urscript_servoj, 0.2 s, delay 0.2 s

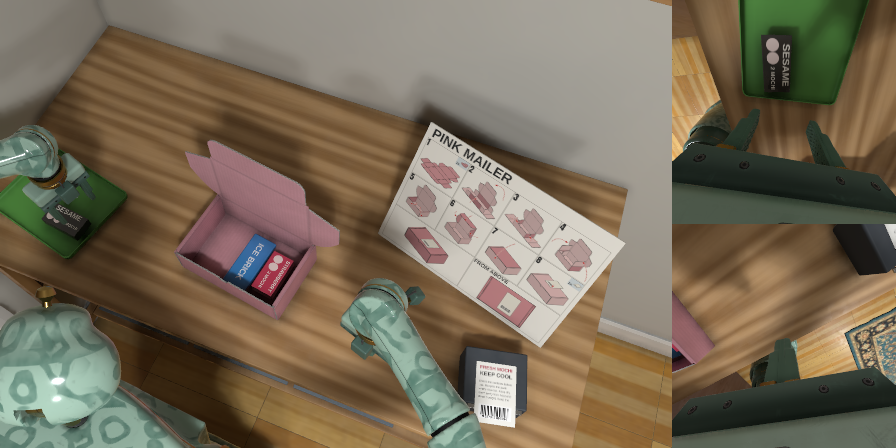R joints 123 68 -106 123 135 -109 104, 414 -305 981, -2 0 -100, -26 -97 0, 0. L joints 129 72 -122 112 127 -98 141, 444 380 942, 0 -2 -100, 96 -27 0, 65. Torso joints 264. Base. Camera 107 -379 2100, 41 19 -89, 42 -91 0
servoj([2.1386, 1.1862, -1.8487, 2.1438, 2.3556, -1.9078, 1.8097]) # right
rq_move(255) # right
servoj([2.2595, 1.2635, -2.1374, 1.9551, 2.2134, -1.7168, 2.4597]) # left
rq_move(103) # left
set_torso([0.264])
set_base([0.000, 0.000, 0.0000])

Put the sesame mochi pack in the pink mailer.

servoj([2.2739, 1.3983, -2.1457, 1.8724, 2.1992, -1.7885, 2.5041]) # left
set_base([0.000, 0.000, 0.0003])
